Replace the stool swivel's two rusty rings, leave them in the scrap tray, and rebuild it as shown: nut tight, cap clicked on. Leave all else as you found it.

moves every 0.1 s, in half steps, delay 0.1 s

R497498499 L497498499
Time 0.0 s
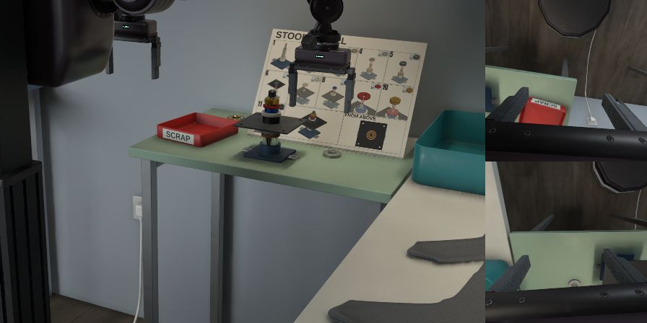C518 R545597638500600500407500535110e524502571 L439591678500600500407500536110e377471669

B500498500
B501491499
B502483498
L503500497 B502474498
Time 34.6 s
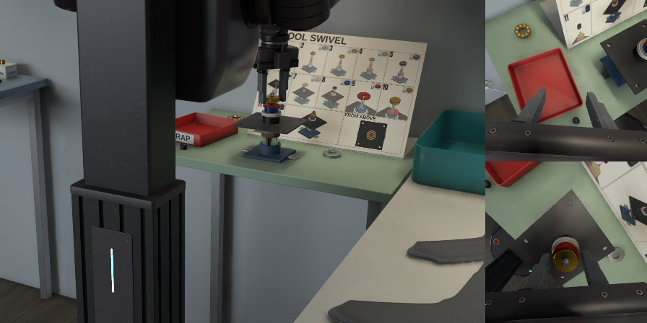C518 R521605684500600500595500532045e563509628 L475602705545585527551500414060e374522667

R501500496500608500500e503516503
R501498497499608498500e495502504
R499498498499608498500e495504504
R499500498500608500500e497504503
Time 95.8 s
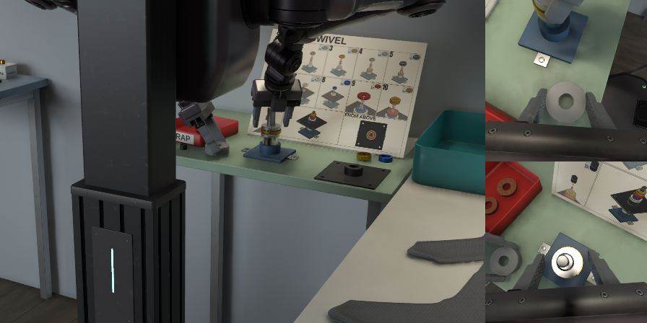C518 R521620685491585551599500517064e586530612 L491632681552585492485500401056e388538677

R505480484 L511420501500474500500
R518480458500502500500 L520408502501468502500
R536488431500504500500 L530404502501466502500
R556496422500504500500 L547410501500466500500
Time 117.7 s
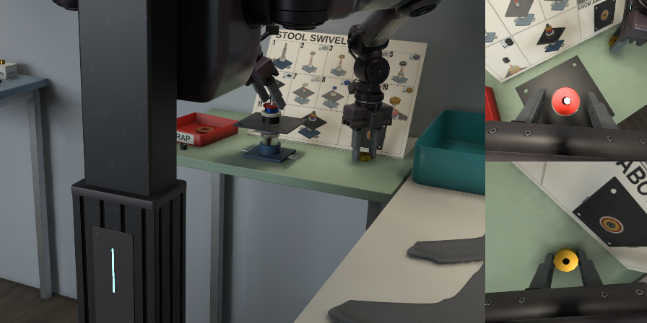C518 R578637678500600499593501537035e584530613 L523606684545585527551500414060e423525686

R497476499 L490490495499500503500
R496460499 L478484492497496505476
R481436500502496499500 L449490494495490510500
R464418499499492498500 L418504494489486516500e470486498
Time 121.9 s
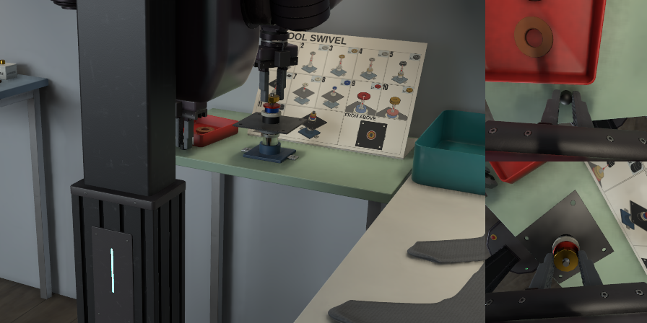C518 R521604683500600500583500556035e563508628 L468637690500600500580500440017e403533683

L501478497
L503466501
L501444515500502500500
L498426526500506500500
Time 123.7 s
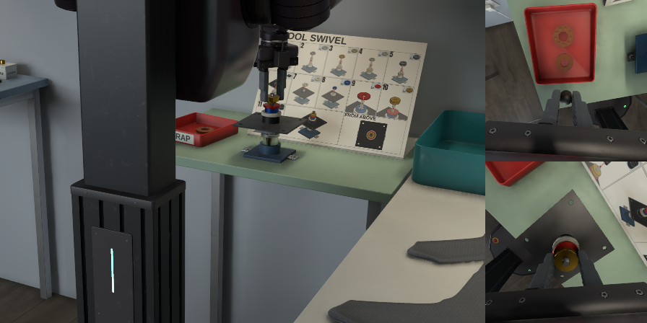C518 R521604683500600500589500546035e563509628 L467602707500600500574500433017e402511680

R501506497500590500500e503518503
R501506497500602500500e499508503
R501506497500606500500e499506503
R503506497500606500500e499504503
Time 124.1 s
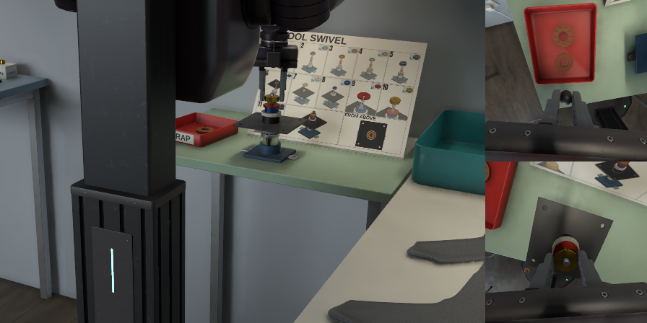C518 R521604683500600500597500475035e564510628 L467603707500600500574500433017e402511680

R503506497500606500500e495502504
R503504497499606498500e497506503
R503504497500606500500e497504503
R503504497500606500500e499504503
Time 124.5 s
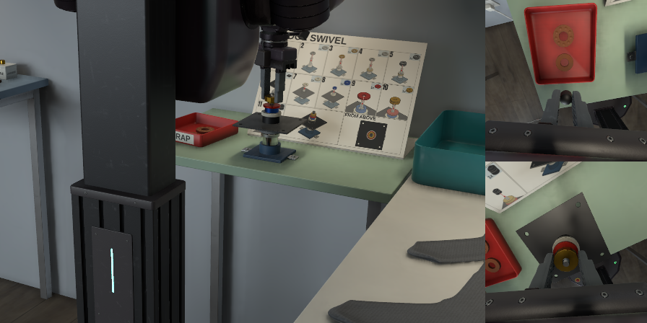C518 R521604683500600500550500413035e564510628 L467603707500600500574500433017e402511680

R503504497499604498500e496508506
R503504497500604500500e497510505
R503504497500606500500e495502504
R503504497500606500500e495504504
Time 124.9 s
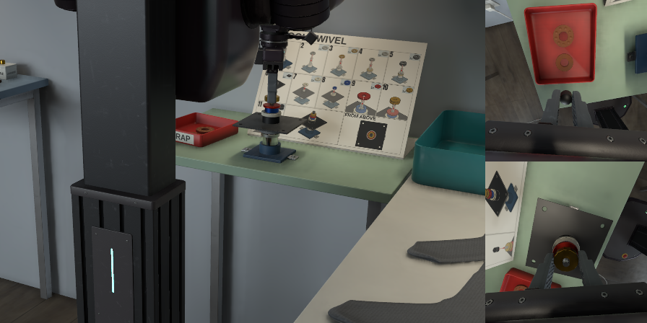C518 R521604684500600500474500404035e564510628 L467603707500600500574500433017e402511680

R503504497500606500500e495504504
R503504497500606500500e497504503
R503504497500606500500e499504503
R503504497500606500500e497510505
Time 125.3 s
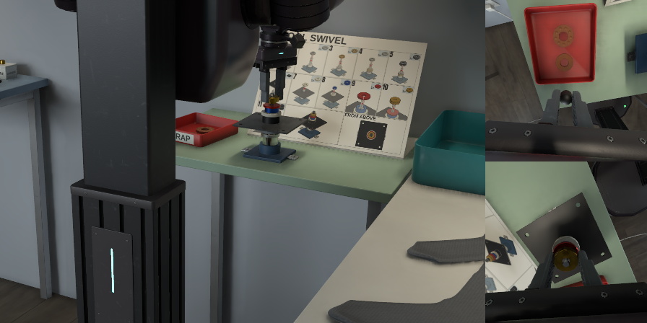C518 R521604684500600500413500451035e564510628 L467602707500600500574500433017e402511680

R503504497500606500500e497504503
R503504497500606500500e497506503
R503504497500600500510
R503504497500574500500
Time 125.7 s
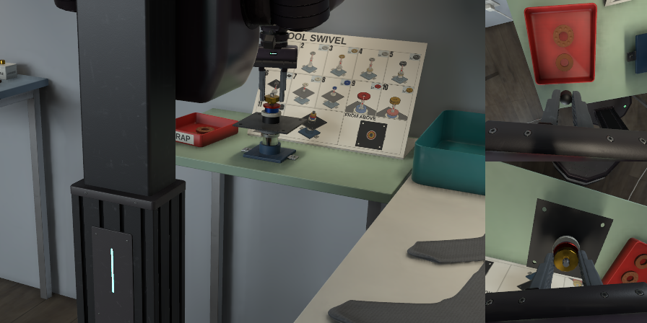C518 R521604684500600500404500526035e565512628 L467603707500600500574500433017e402511680

R503504497500546500500
R501502497500522500500
R499496496500504500500
R499496496500486500500e494492502
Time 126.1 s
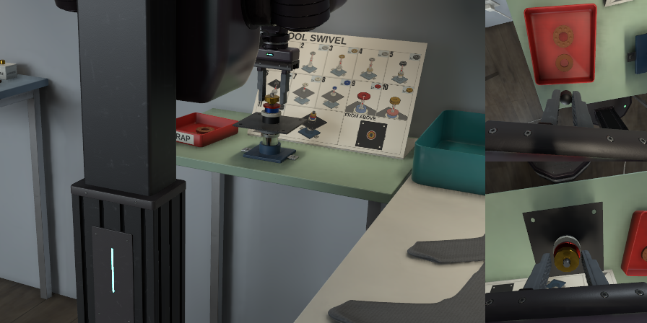C518 R521605684500600500411500545045e565514628 L468603707500600500574500433017e402511680

R501498496500468500500
R501498496500436500500
R501498497500406500500e487476500
R501498497500392500500
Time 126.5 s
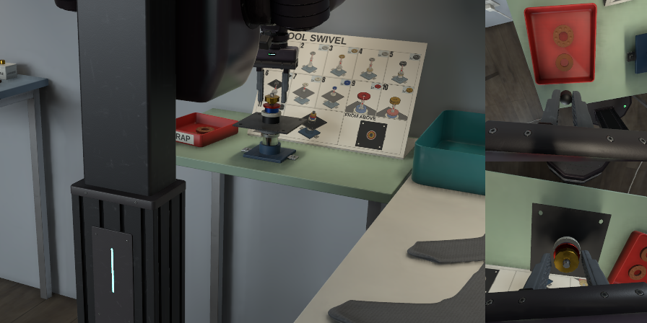C518 R521605683500600500400500500045e564510628 L467603707500600500574500433017e402511680

R501498497500390500500
R501500496500392500500e484476501
R501498497500390500500
R501498497500390500500e479474501
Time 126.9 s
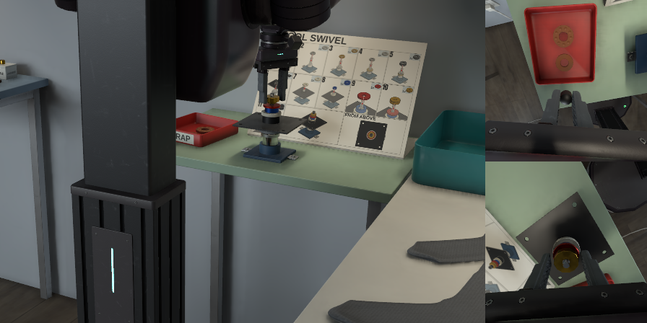C518 R521605683501600500433500426045e561504627 L467603707500600500574500433017e402511680

R499498496500392500500
R501498497500392500500e477472499
R501498497500390500500
R501498497501390502500e485488501
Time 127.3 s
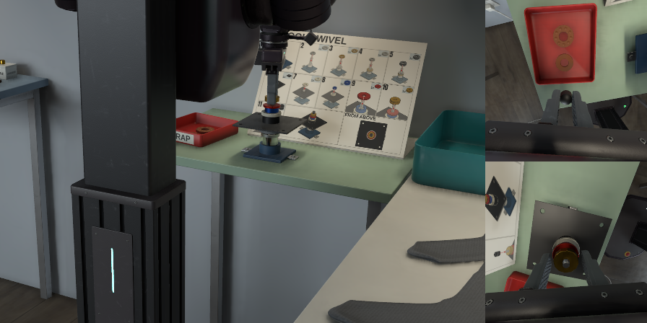C518 R521605683501600500510500401045e556497627 L467603707500600500574500433017e402511680

R501500497500392500500e496502501
R501500497500392500500e497504503
R501498496500390500500e497502503
R501498497500390500500e497502503
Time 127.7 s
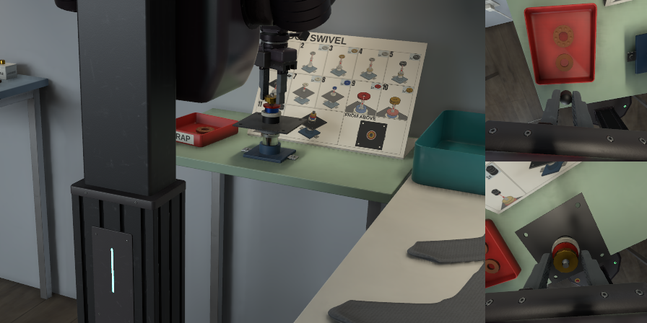C518 R521605683500600500580500441045e556497626 L467603707500600500574500433017e402511680

R501500497500392500500e497502503
R501500496500392500500e497504503
R501498496500390500500e499504503
R501498497500390500500e501508504
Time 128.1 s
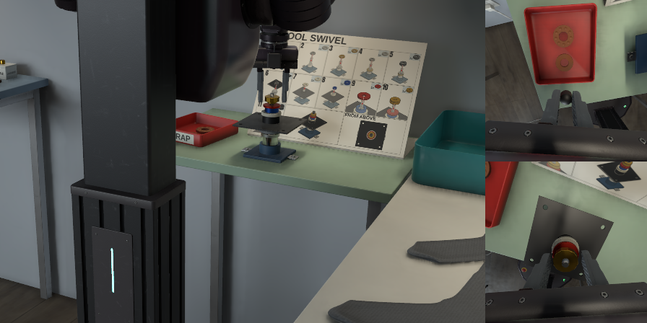C518 R521605683500600500598500520045e556497626 L467603707500600500574500433017e402511680

R501498497500390500500
R501500497498390501500e495502504
R499498498500392500500e501508504
R501500497501392502500e501506502
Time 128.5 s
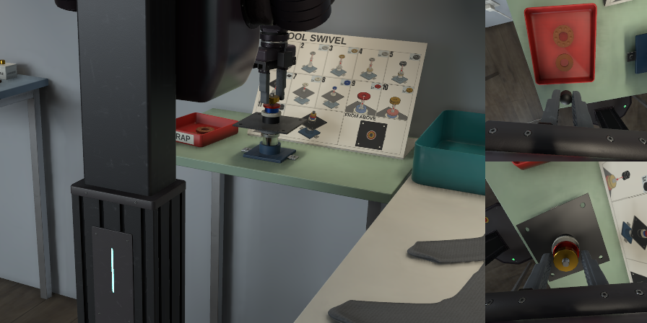C518 R521605683500600500551500586045e555497627 L467603707500600500574500433017e402511680

R501498497500390500500e499504503
R501498496500390500500e497502503
R501500496500396500479e492498503
R501500497500424500500
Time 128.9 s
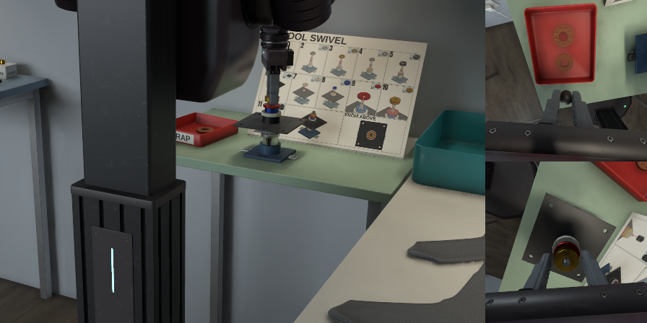C518 R521605683500600500472500596045e555496626 L467603707500600500574500433017e402511680

R501498497500456500500
R501496497500480500500
R501498497
hold
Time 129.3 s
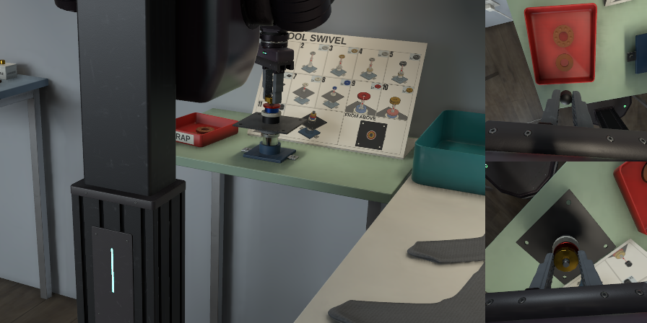C518 R521605684500600500453500588034e554495626 L467603707500600500574500433017e402511680

hold
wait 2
R501500496500514500500
R501500496500534500500
R501500496500566500500
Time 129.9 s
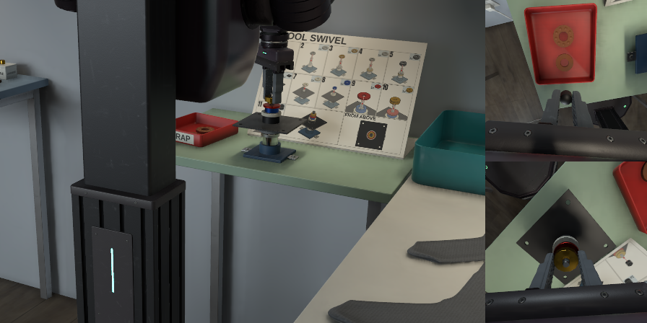C518 R521605684500600500460500592034e555495626 L467603707500600500574500433017e402511680

R501500496500592500500
R501500497500604500500
R501500497500606500500
R501500497500606500500
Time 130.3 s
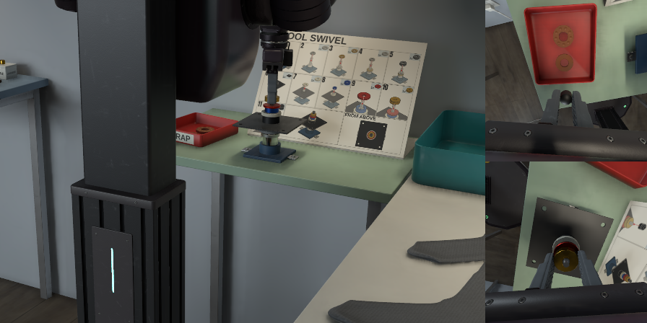C518 R521605683500600500528500596034e559502627 L467603707500600500574500433017e402511680

R501500497500608500500
R501498497500608500500
R501498497500606500500
R501498497500606500500e508524504
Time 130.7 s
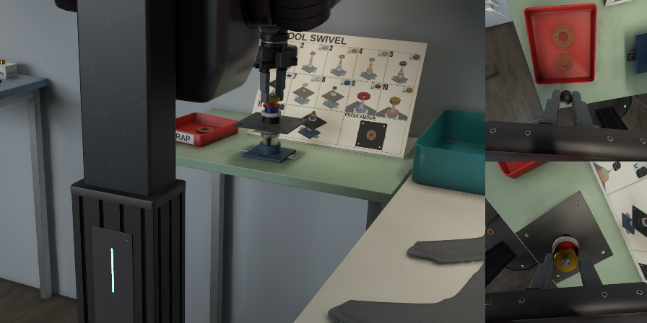C518 R521605683500600499589500545034e563509628 L467603707500600500574500433017e402511680

R501498497502606499500
R501498497500608500500e501506502
R501498497500608500500
R501498497501606497500e495502504
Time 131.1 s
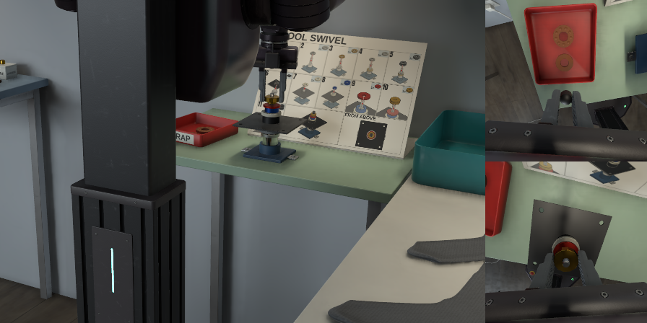C518 R521605683500600500594500466034e564511628 L467603707500600500574500433017e402511680

R503498497500606500500e492492503
R503498497500606500500e494496502
R503498497499608498500e495502504
R503498497499608498500e495504504
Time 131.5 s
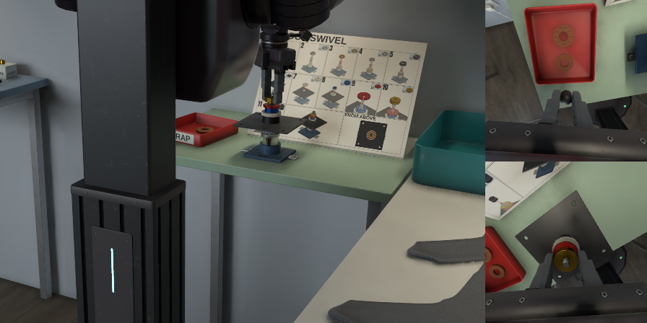C518 R521605683500600500540500408034e564510628 L467603707500600500574500433017e402511680

R503498497499606498500e495502504
R503498497499606498500e495502504
R503498497499608498500e491498505
R503498497499608498500e495502504
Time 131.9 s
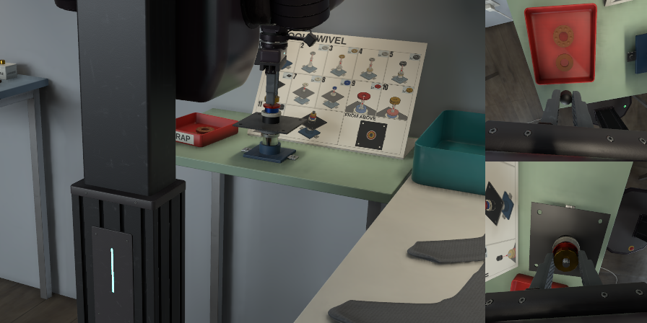C518 R521605684500600500461500408034e564510628 L467603707500600500574500433017e402511680

R503498497499608498500e493500504
R503498497500608500500e495504504
R503498495500606500500e493502504
R503498495500606500500e497504503
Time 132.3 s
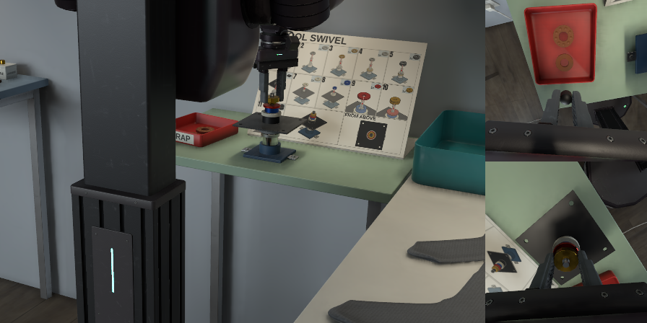C518 R521605684500600500406500466034e564511628 L467603707500600500574500433017e402511680

R503498495500602500511
R503498495498576501500
R503498495500544500500
R501498496500520500500
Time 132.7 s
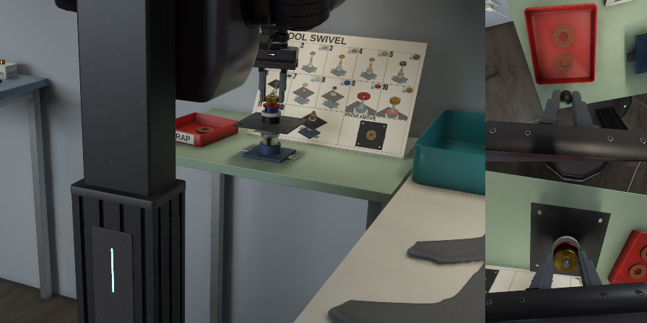C518 R521605684500600500404500529037e566514628 L467603707500600500574500433017e402511680

R499500496500502500500
R499500498500486500500
R499500498500468500500
R499498498500434500500e488480502
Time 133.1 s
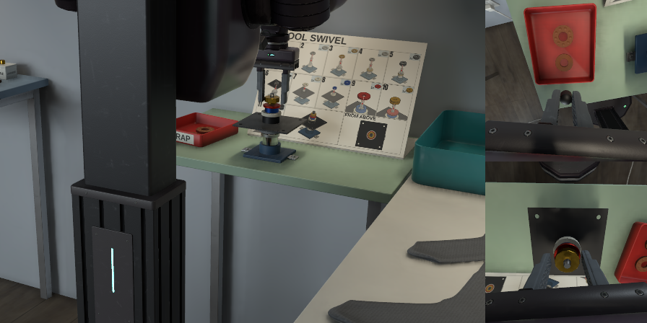C518 R522605683500600500404500527045e565513628 L467603707500600500574500433017e402511680

R501498496500404500500
R501498497500394500500
R501500497500392500500e484476501
R501498497500390500500
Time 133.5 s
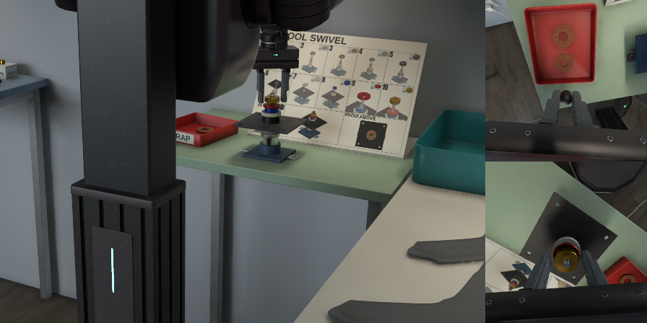C518 R521605684500600500409500458045e563507628 L467603707500600500574500433017e402511680

R501498496500390500500
R501498496500390500500e479474501
R501498497500392500500
R501498497500392500500
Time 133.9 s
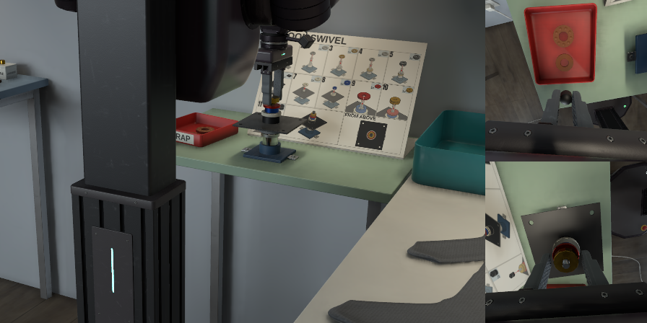C518 R521605683500600500471500404045e559501627 L467603707500600500574500433017e402511680

R501498497500390500500e475472500
R501498497500390500500e482484502
R501498497500392500500e494500502
R501500496501392502500
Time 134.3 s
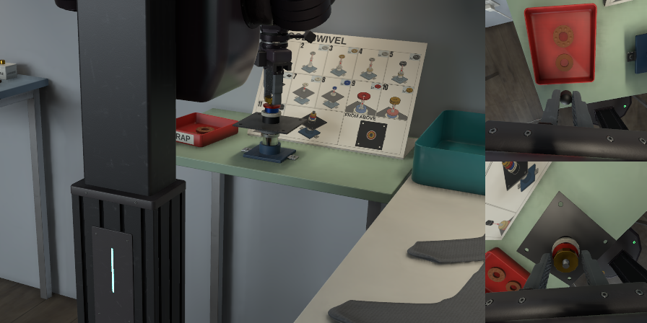C518 R521605683501600500551499414045e556497627 L467603707500600500574500433017e402511680

R501498497501390502500e497502503
R501498497500390500500e500508506
R501500497500390500500e497506505
R499498498500392500500e497504503
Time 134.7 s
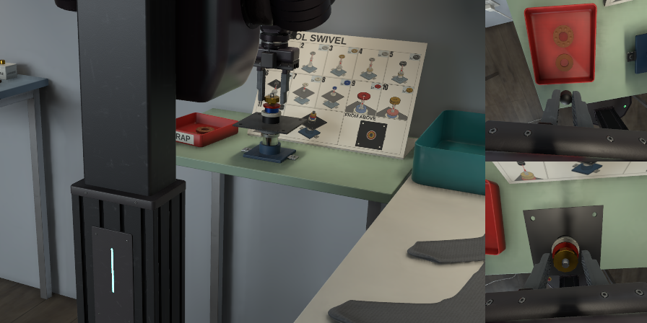C518 R521605683500600500598500481045e556497627 L467603707500600500574500433017e402511680

R501498496500392500500e497504503
R501498496500390500500e496500501
R501498497500390500500e497502503
R501500497500390500500e499506504
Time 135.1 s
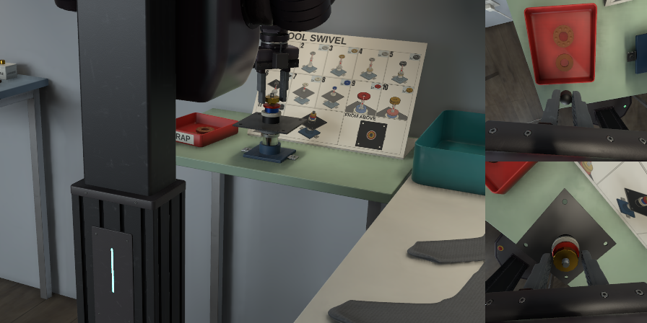C518 R521605683500600500580500560045e555497627 L467603707500600500574500433017e402511680

R501500497501390502500e499508504
R501498497501392502500e496500501
R501498497500392500500e494500502
R501498496500390500500
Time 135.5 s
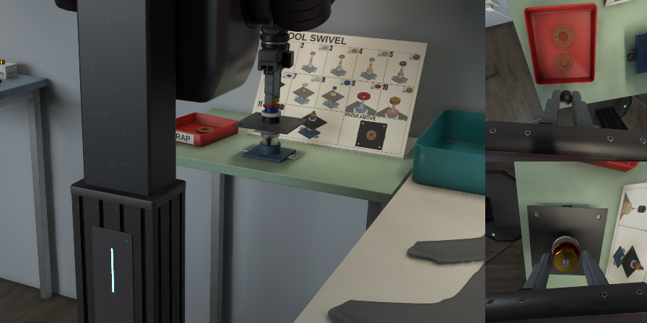C518 R521605684500600500510500599045e555496626 L467603707500600500574500433017e402511680

R501500496500396500479
R501498497500424500500
R499498498500456500500
R501498497500480500500
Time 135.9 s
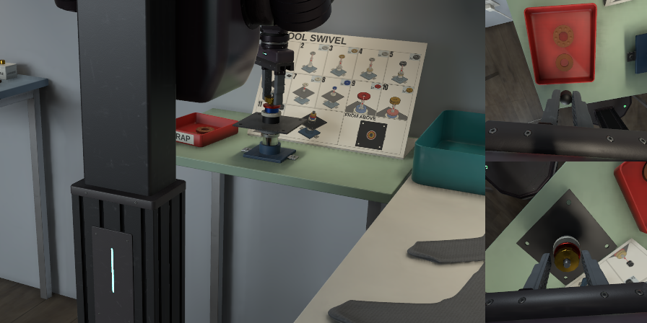C518 R521605684500600500447500585036e552493626 L467603707500600500574500433017e402511680

hold
hold
R501498496500500500500
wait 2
R501498496500514500500
